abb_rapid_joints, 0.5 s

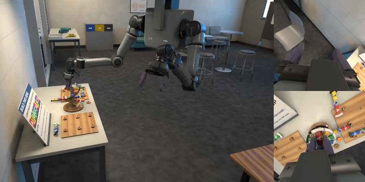R joints 19 14 32 70 10 -82 4, 487 -594 191, 14 -16 -98, -75 -66 0, 27. L joints 14 12 2 123 -12 -89 26, 573 313 490, 73 18 -65, 24 -97 0, 94. Torso joints 648. Base. Camera 1303 841 854, -70 -59 -40, -66 75 4
T_ROB_R: MoveAbsJ [18.6,14.3,31.8,70.3,9.7,-81.8,4.4], vmax, fine, tool0;
T_ROB_R: g_MoveTo 26.9;
T_ROB_L: MoveAbsJ [14.1,11.7,1.7,123.0,-11.7,-89.5,26.0], vmax, fine, tool0;
T_ROB_L: g_MoveTo 94.0;
Set_torso [647.9];
Set_base [0.0,0.0,0.0];

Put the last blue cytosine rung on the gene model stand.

T_ROB_R: MoveAbsJ [17.5,17.1,39.7,66.5,20.1,-75.8,15.4], vmax, fine, tool0;
T_ROB_R: g_MoveTo 31.8;
Set_base [0.1,0.1,0.0];
